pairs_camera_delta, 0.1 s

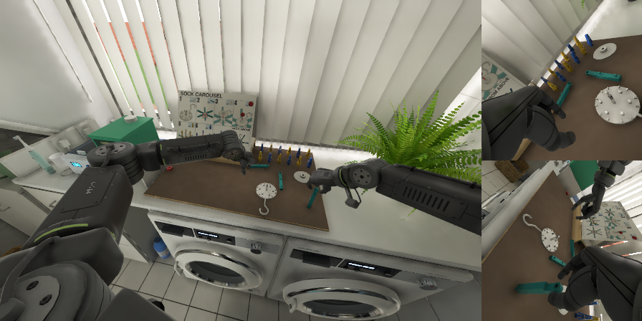R 277 106 589, 19 56 80, -82 -35 44, 14, tips 12 21 105, 13 58 105, 5 37 62, -9 34 56, -18 32 50. L 24 39 673, 0 79 62, -48 54 -69, 14, tips 13 -21 105, 13 -58 106, 5 -37 62, -8 -34 55, -17 -33 50. Base. Head 24 38. Camera 573, 0 -78 -62

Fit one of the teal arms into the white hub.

R: position x=+0 y=+4 z=+5 rotation rx=-0.1 ry=-0.4 rz=-0.3 grip=+1 thumb thumb_x=+0 thumb_y=+0 thumb_z=+0 index index_x=+0 index_y=+0 index_z=+0 middle middle_x=+0 middle_y=+0 middle_z=+0 ring ring_x=+0 ring_y=+0 ring_z=+0 little little_x=+0 little_y=+0 little_z=+0 | L: position x=+0 y=+0 z=+0 grip=-1 thumb thumb_x=+0 thumb_y=+0 thumb_z=+0 index index_x=+0 index_y=+0 index_z=+0 middle middle_x=+0 middle_y=+1 middle_z=-1 ring ring_x=+0 ring_y=+0 ring_z=+0 little little_x=+0 little_y=+0 little_z=+0
